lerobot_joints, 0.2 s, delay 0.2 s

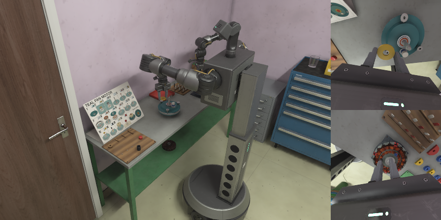R joints 108 53 -119 117 -72 3 -75, 448 -367 185, 0 0 -100, 73 -68 -1, 19. L joints 98 9 -111 97 -70 5 -27, 501 75 157, 0 0 -100, -41 -91 0, 47. Torso joints 803. Base. Camera -487 1381 1121, 50 -67 -55, -80 -59 0
{"right_j1.pos": 107.6, "right_j2.pos": 53.0, "right_j3.pos": -119.4, "right_j4.pos": 117.5, "right_j5.pos": -71.6, "right_j6.pos": 2.7, "right_j7.pos": -74.7, "right_grip.pos": 17, "left_j1.pos": 97.8, "left_j2.pos": 8.9, "left_j3.pos": -111.0, "left_j4.pos": 96.9, "left_j5.pos": -69.6, "left_j6.pos": 5.4, "left_j7.pos": -26.7, "left_grip.pos": 43, "t1.pos": 803.1, "forward.pos": 0.0, "left.pos": 0.0, "turn_left.pos": 0.0}

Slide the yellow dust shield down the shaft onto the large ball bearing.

{"right_j1.pos": 107.6, "right_j2.pos": 52.8, "right_j3.pos": -119.3, "right_j4.pos": 117.5, "right_j5.pos": -71.6, "right_j6.pos": 2.8, "right_j7.pos": -74.6, "right_grip.pos": 17, "left_j1.pos": 97.4, "left_j2.pos": 0.1, "left_j3.pos": -109.3, "left_j4.pos": 91.7, "left_j5.pos": -70.3, "left_j6.pos": 6.7, "left_j7.pos": -26.4, "left_grip.pos": 38, "t1.pos": 803.2, "forward.pos": 0.0, "left.pos": 0.0, "turn_left.pos": 0.0}
